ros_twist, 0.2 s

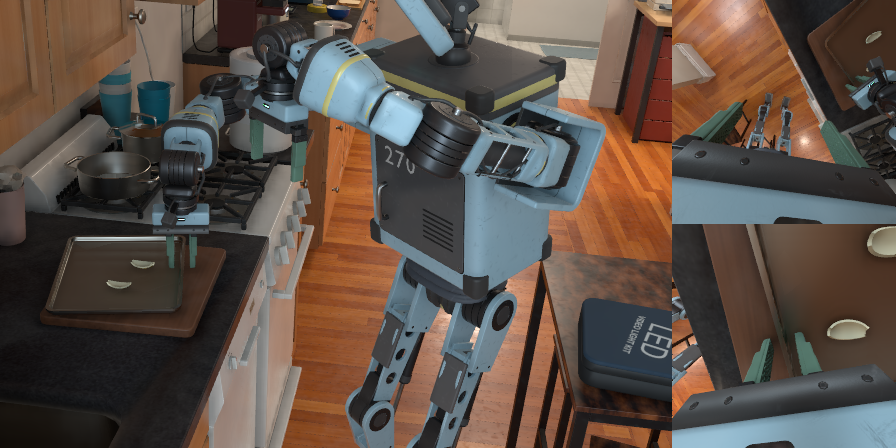R 504 -241 36, 0 0 -100, 86 -51 0, 31. L 455 15 333, 0 0 -100, 0 -100 0, 110. Camera 1245 1122 876, -58 -69 -43, -78 62 6

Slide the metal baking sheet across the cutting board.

right_twist: {linear: {x: -0.001, y: 0.000, z: 0.003}, angular: {x: 0.00, y: 0.00, z: 0.00}}
right_gripper: {position: 0.003}
left_twist: {linear: {x: 0.000, y: 0.000, z: 0.000}, angular: {x: 0.00, y: 0.00, z: 0.00}}
left_gripper: {position: 0.110}
